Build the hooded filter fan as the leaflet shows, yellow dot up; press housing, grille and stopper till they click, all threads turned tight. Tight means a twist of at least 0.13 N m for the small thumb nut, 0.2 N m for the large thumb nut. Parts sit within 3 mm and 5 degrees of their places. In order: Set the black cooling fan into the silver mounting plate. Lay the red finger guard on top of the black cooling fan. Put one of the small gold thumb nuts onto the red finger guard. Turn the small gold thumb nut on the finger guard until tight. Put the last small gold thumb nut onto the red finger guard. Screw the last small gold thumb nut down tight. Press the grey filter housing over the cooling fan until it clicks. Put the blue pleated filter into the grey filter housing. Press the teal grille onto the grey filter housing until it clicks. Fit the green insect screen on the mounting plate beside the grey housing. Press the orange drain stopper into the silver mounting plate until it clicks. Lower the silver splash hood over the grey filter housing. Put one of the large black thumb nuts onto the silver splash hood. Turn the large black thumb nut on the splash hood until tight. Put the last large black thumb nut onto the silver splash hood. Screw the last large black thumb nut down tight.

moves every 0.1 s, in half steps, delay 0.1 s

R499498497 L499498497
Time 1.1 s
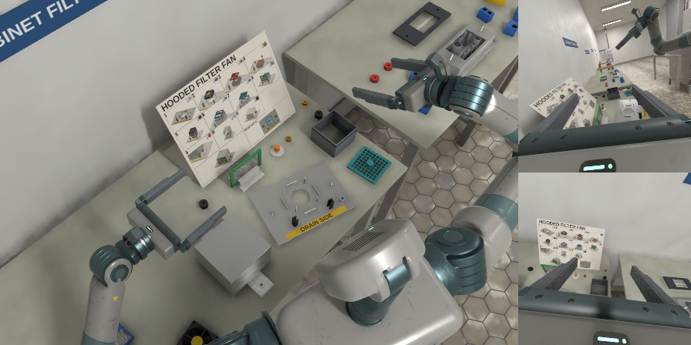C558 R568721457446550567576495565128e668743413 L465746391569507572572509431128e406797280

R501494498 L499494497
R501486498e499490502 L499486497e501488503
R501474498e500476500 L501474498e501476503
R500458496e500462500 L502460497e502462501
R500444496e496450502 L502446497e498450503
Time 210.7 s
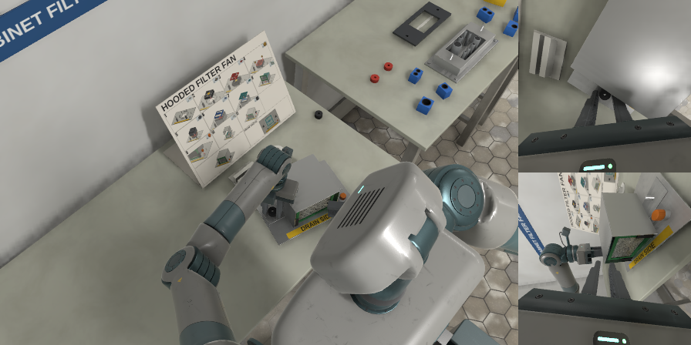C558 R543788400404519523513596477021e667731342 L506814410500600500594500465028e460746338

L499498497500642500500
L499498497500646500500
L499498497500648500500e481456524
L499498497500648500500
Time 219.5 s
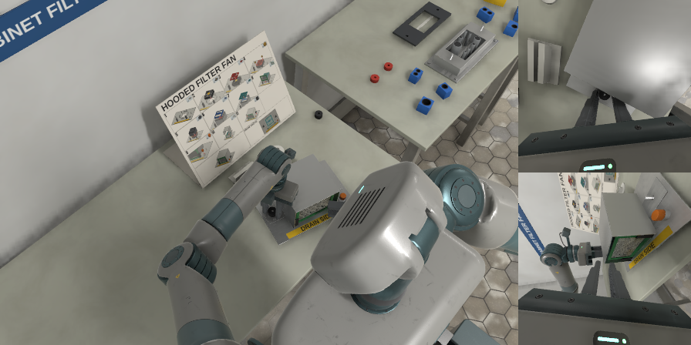C558 R543788400404519523513596477021e667731342 L506814410500600500589500454025e458744340

L499498497500650500500
L499498497500654500493
L500498496500656500504
L500498496500640500500
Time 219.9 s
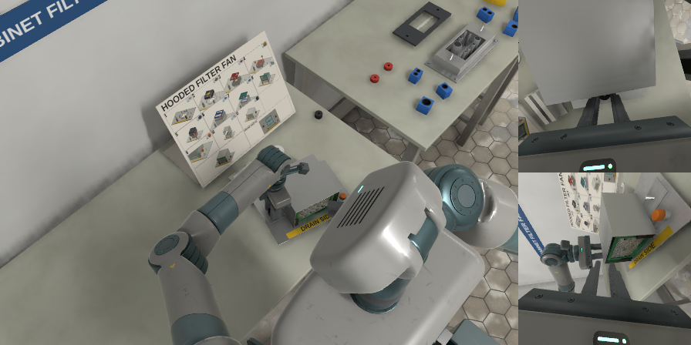C558 R543788400404519523513596477021e667731342 L506814410500600500533500406024e454737343

L500498496500564500500e497486510
L500498496500476500510
L501498494500404500506
L500498496500368500500
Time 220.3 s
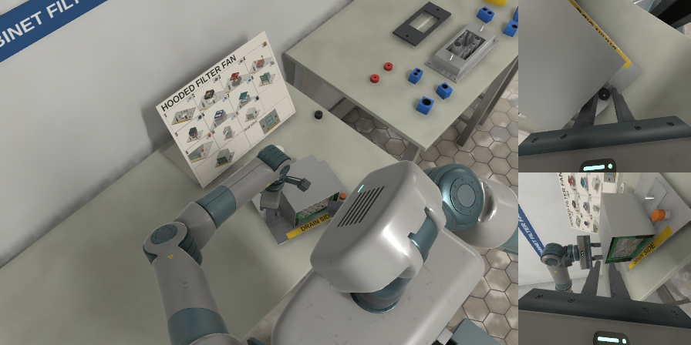C558 R543788400404519523513596477021e667731342 L506814410500600500486500401034e452733345

L499498497500356500500e524542479
L501498498500352500500
L499498497500352500500
L499498497499358502500
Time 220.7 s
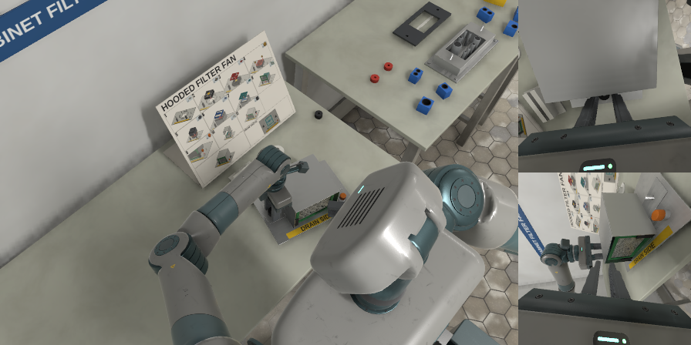C558 R543788400404519523513596477021e667731342 L506814410501600500555499417030e455739342

L499498497501396503500e526534483
hold
L499498497502474501500
L501498498
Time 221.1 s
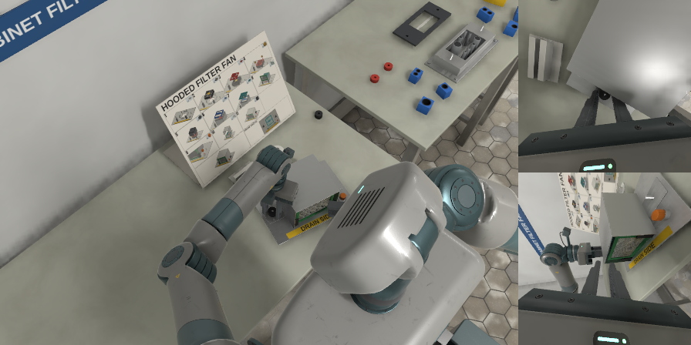C558 R543788400404519523513596477021e667731342 L506814410500600500593500462030e459745339

L499498497500498500500
hold
L499498497500508500488
L501498498500546500500
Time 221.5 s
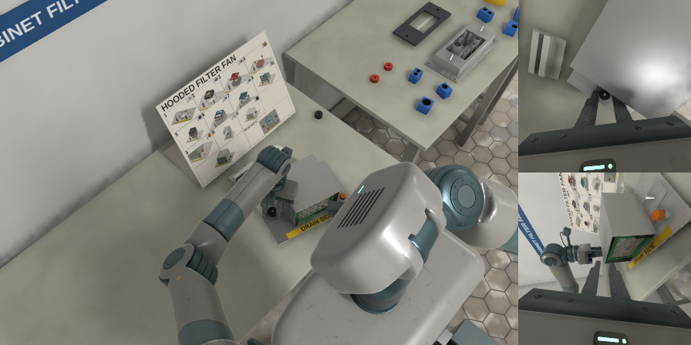C558 R543788400404519523513596477021e667731342 L506814410500600500595500469030e459745339

L498498499502588501500
L499498497500624500500
L499498497500640500494
L501498498500646500500e480458523
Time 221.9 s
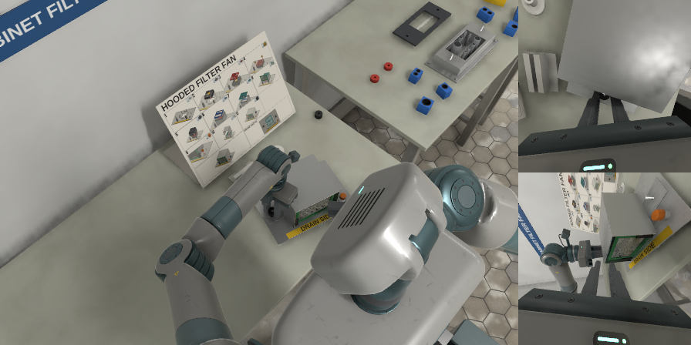C558 R543788400404519523513596477021e667731342 L506814410500600500578500437023e456742341

L501498498500648500500
L502498497500648500500
L502500497500634500500
L500498496500558500500
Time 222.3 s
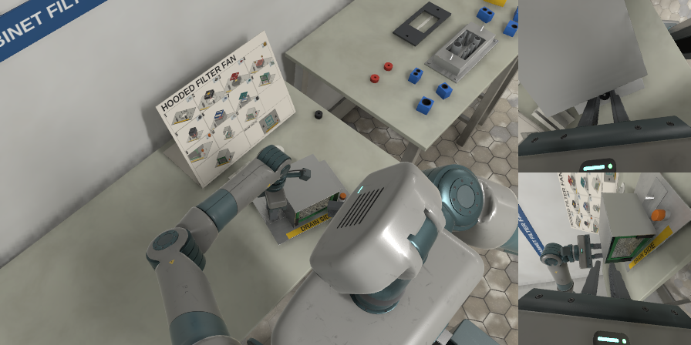C558 R543788400404519523513596477021e667731342 L506814410500600500520500402023e453735344

L501498494500470500510
L501498494500396500507e515534483
L500498496500360500500
L499500497500348500500
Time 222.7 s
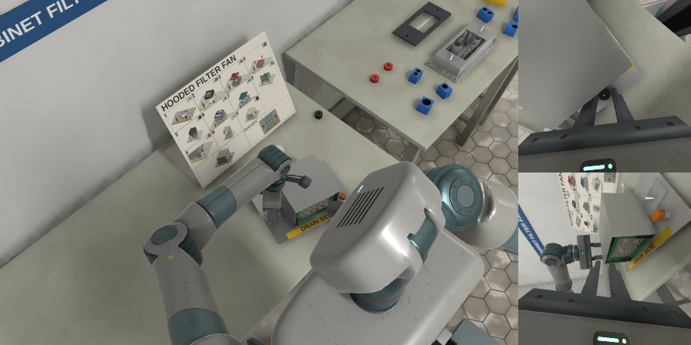C558 R543788400404519523513596477021e667731342 L506814410500600500493500400033e452734345

L498500499500346500500
L499500497500346500500e530548476
L499498497502360501500
L500498496502438501500
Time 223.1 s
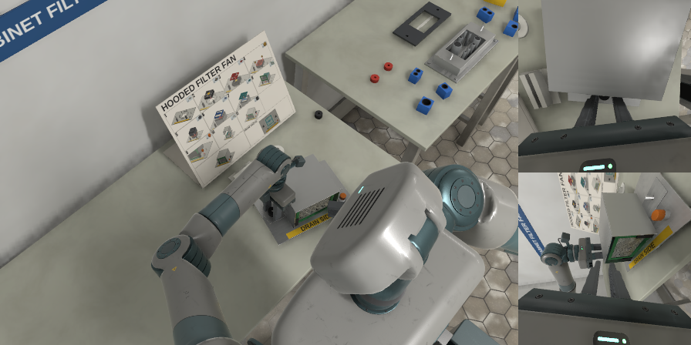C558 R543788400404519523513596477021e667731342 L506814410501600500574499433030e456741341

L499498497502528501488
L499498497502602501500
L499498497500638500500e481458524
L499498497500650500500
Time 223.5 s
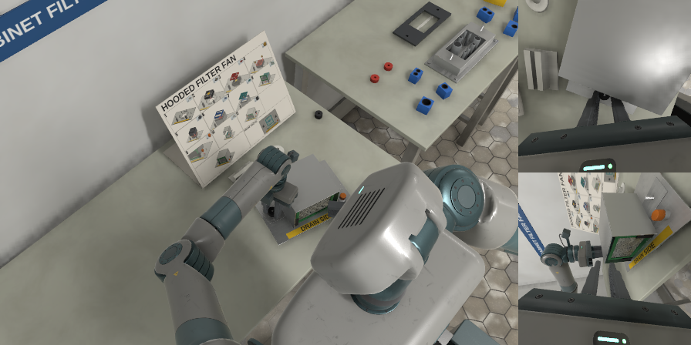C558 R543788400404519523513596477021e667731342 L506814410500600500581500441025e456742341

L499498497500654500493
L500498496502654501504
L500498496502640501500
L500498496500562500500e498486511
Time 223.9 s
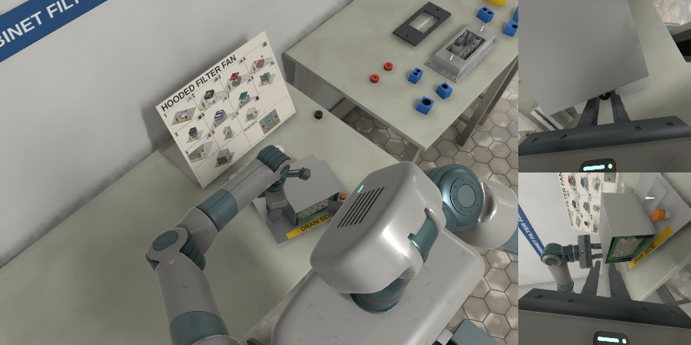C558 R543788400404519523513596477021e667731342 L506814410500600500513500401025e453735344

L500498496500472500510
L501498494500398500505
L499498497500362500500
L501498498500350500500e527544478
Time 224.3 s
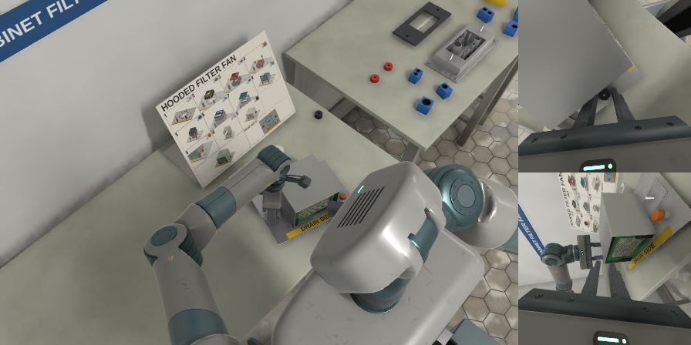C558 R543788400404519523513596477021e667731342 L506814410500600500494500400035e452734345

L499500497500346500500
L499498497500346500500
L499498497499360502500
L499498497502438501500
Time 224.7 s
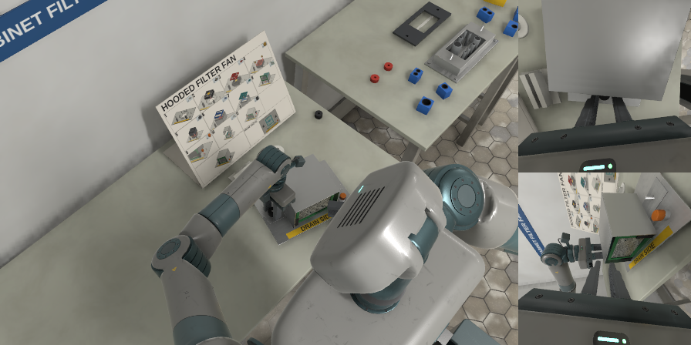C558 R543788400404519523513596477021e667731342 L506815410501600500574499433030e456741341

L501498498502528501489e500494507
L499498497502602501500
L499498497500638500500
L499498497502650501500
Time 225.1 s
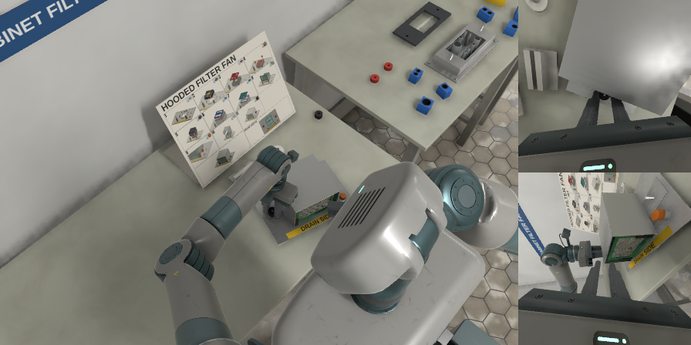C558 R543788400404519523513596477021e667731342 L506815410500600500581500441025e456742341

L499498497502654501493e483456525
L500498496502656501504
L500498496502640501500
L500498496502564501500
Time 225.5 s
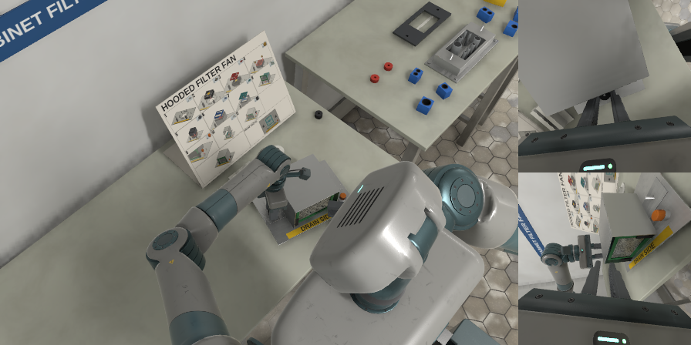C558 R543788400404519523513596477021e667731342 L506815410500600500523500403024e453735344

L500498496500476500510
L501498494500404500505e514530488
L499498497500368500500
L501500498500356500500
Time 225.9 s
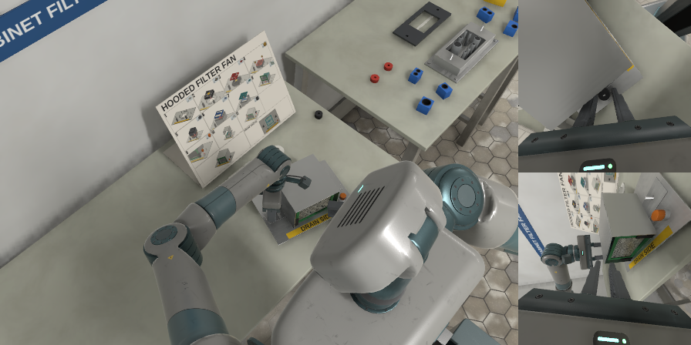C558 R543788400404519523513596477021e667731342 L506815410500600500492500400035e452734345

L498498499500352500500
L499498497500352500500e529546478
L499498497500358500500
L500498496500396500500
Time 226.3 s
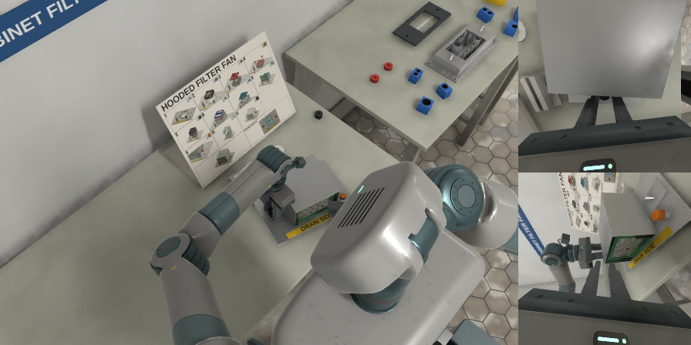C558 R543788400404519523513596477021e667731342 L506815410501600500571500430030e455740342

hold
L499498497501476503500
hold
hold
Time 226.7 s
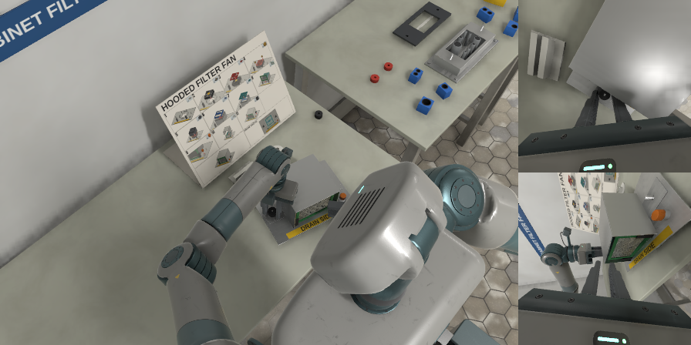C558 R543788400404519523513596477021e667731342 L506815410501600500595499467030e458744339

hold
L501498498500544500489
L501498498500588500500
L499498497500626500500
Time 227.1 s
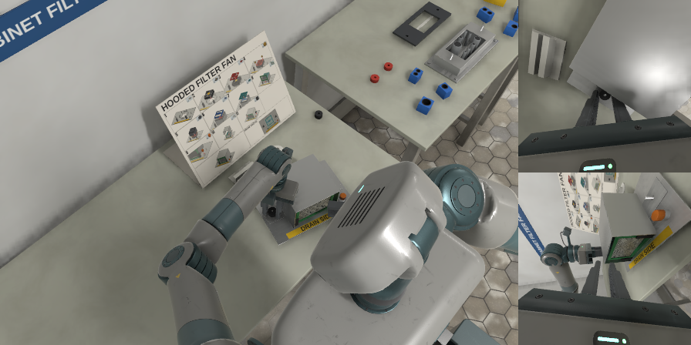C558 R543788400404519523513596477021e667731342 L506815410500600500595500468029e458744340

L499498497500642500500e478460522
L499498497500648500494
L499498497500648500500
L500498496500648500500
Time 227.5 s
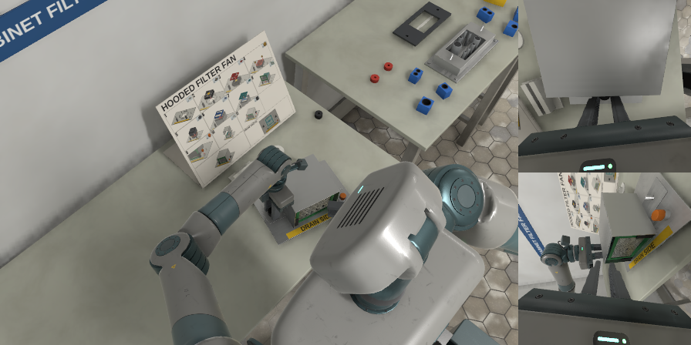C558 R543788400404519523513596477021e667731342 L506815410500600500548500413024e454738343

L500498496500634500500
L500498496500558500500
L501498494500470500510e507514495
L501498494500398500506
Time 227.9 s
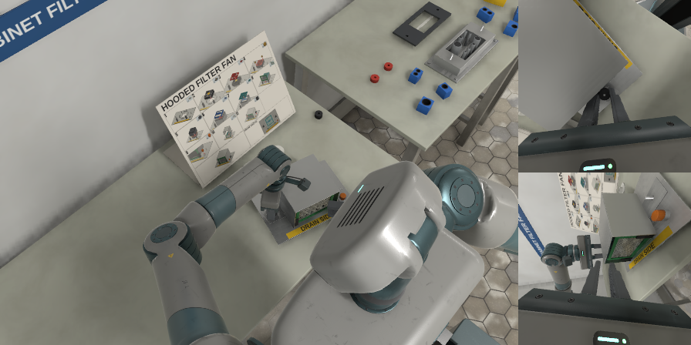C558 R543788400404519523513596477021e667731342 L506815410500600500481500402024e452732346

L500498496500362500500
L499498497500348500500
L498500499500346500500
L498498499500344500500e530548476
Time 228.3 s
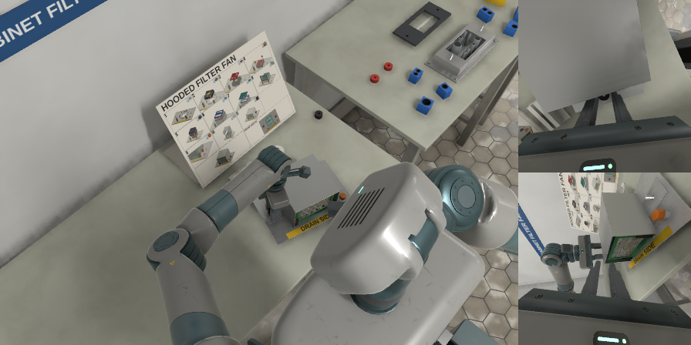C558 R543788400404519523513596477021e667731342 L506815410500600500531500405030e454737343

L499498497500360500500
L502498497502438501500
L500498496502528501489
L499498497502602501500
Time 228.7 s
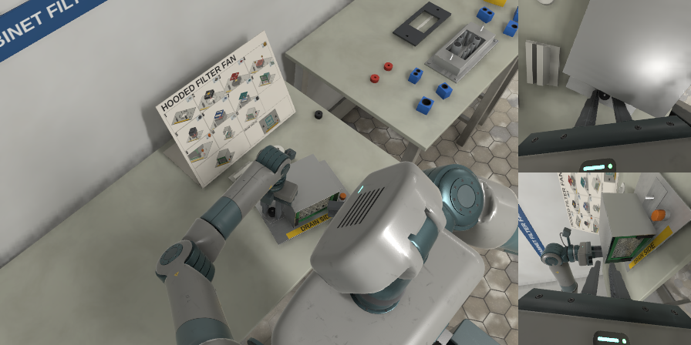C558 R543788400404519523513596477021e667731342 L506815410501600500591499459030e458744340

L498498499500638500500e480458523
L499498497500650500500
L501498498500654500500
L501498498500654500493
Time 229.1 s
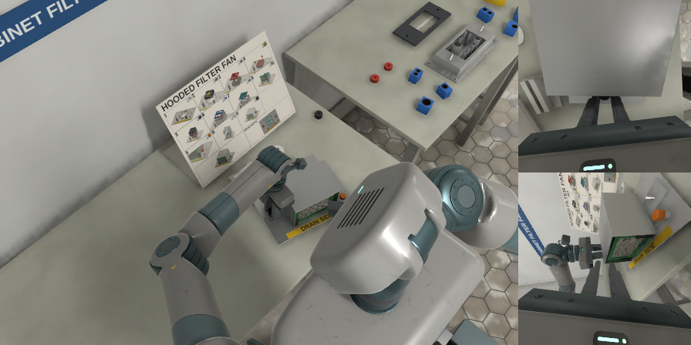C558 R543788400404519523513596477021e667731342 L506815410500600500552500414024e454738343

L500498496500640500504
L500498496500562500500
L500498496500472500510e506512494
L500498496500398500506
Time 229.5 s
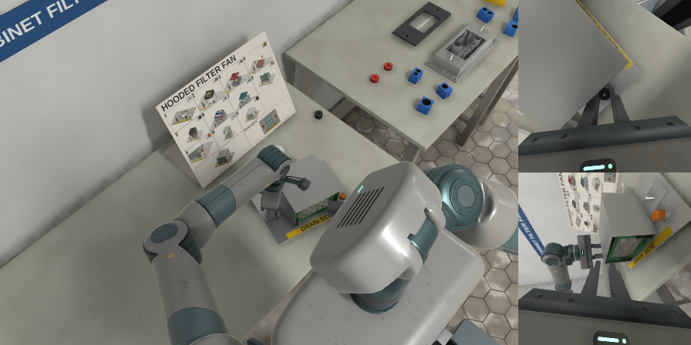C558 R543788400404519523513596477021e667731342 L506815410500600500482500402024e452732346

L499498497500362500500
L499498497500350500500
L499498497500346500500e525546477
L499498497502346501500
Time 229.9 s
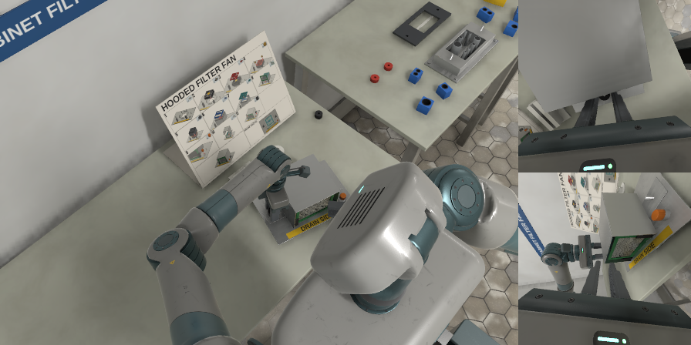C558 R543788400404519523513596477021e667731342 L506815410501600500531500405030e454737343

L499500497502360501500
L499500497502438501500
L499498497500528500488
L501498498500602500500e487470518
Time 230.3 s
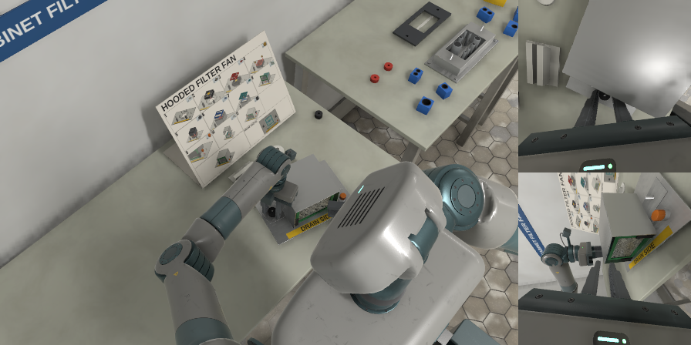C558 R543788400404519523513596477021e667731342 L506815410500600500591500459030e457743340

L499498497500638500500
L499498497500652500500
L499498497502654501493
L499498497502654501500
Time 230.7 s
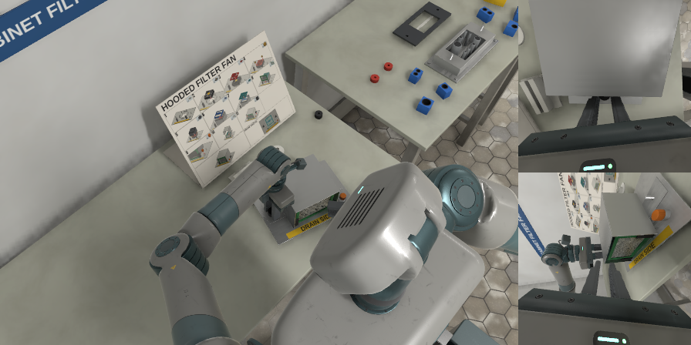C558 R543788400404519523513596477021e667731342 L506815410500600500552500414025e454738343

L500498496502640501500e490462522
L500498496502564501500
L500498496502476501510
L500498496500404500505
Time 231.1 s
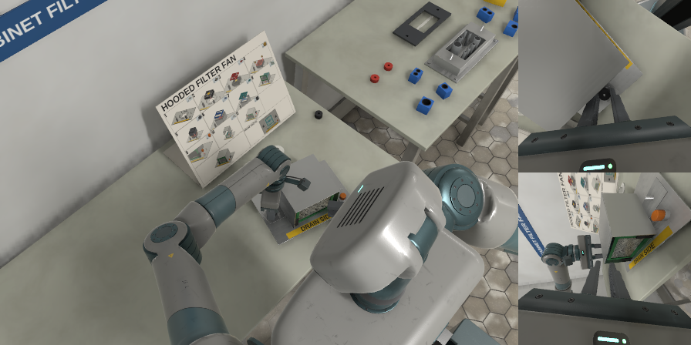C558 R543788400404519523513596477021e667731342 L506815410500600500481500402025e452732346

L500498496500368500500e518540481
L499498497500356500500
L499498497500352500500
L501498498502352501500
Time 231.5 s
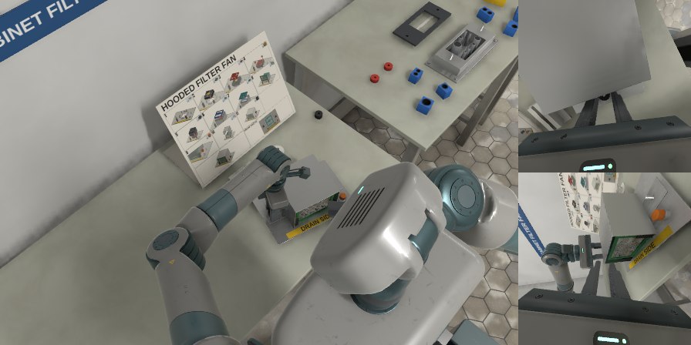C558 R543788400404519523513596477021e667731342 L506815410501600500538500407030e454737344

L499498497500358500500e529544478
L499498497502396501500
L499498497500440500500
hold
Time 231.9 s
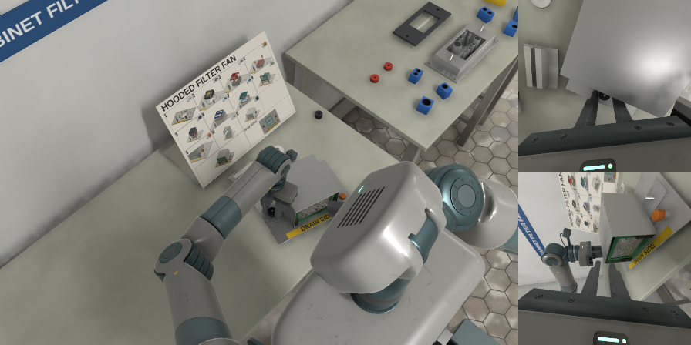C558 R543788400404519523513596477021e667731342 L506815410501600500591499458030e457743340

hold
hold
hold
L501498498502544501489
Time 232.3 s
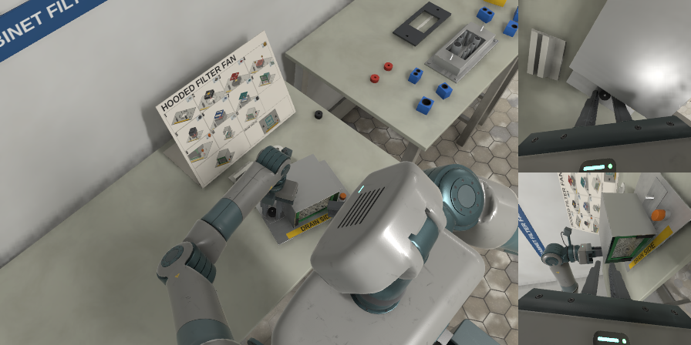C558 R543788400404519523513596477021e667731342 L506815410501600500595499468030e458744339

L501498498502588501500
L499498497502626501500
L499498497500642500500e480458526
L499498497500646500493
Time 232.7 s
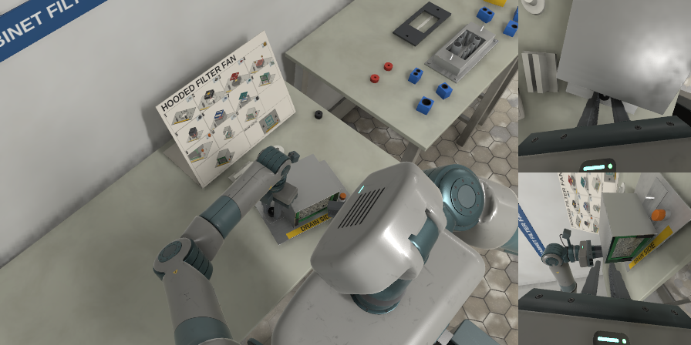C558 R543788400404519523513596477021e667731342 L506815410500600500584500445024e456741341

L499498497502648501504
L500498496502648501500
L500498496502634501500
L500498496502558501500
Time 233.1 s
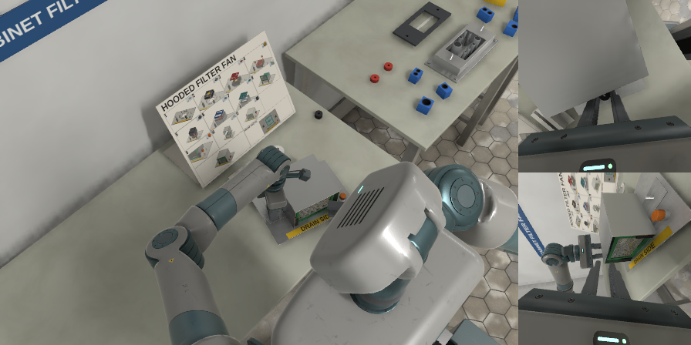C558 R543788400404519523513596477021e667731342 L506815410501600500511500401024e452734345

L500498496500470500510e509512496
L500498496500398500506
L499498497500362500500
L499498497499350502500
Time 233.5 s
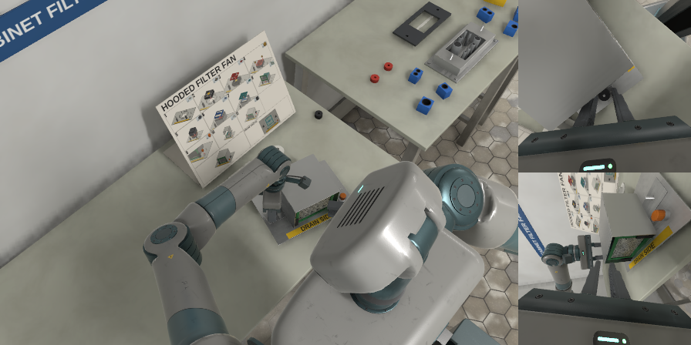C558 R543788400404519523513596477021e667731342 L506815410501600500502500400030e452733345

L499498497499346502500e527546478
L501498498500344500500
L499498497502360501500
L499498497502438501500
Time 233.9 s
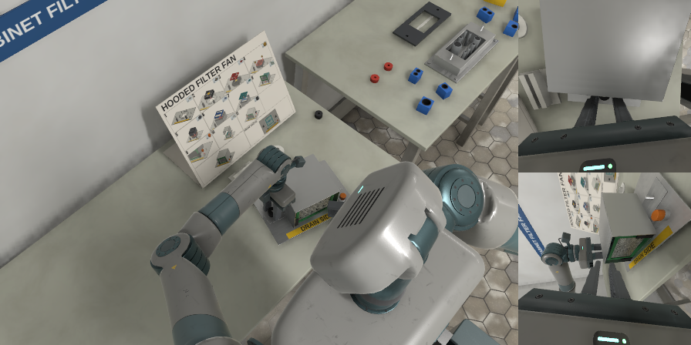C558 R543788400404519523513596477021e667731342 L506815410501600500574499433030e456740342

L499498497502528501488
L499500497502602501500e487470518
L499498497500638500500
L499498497500650500500
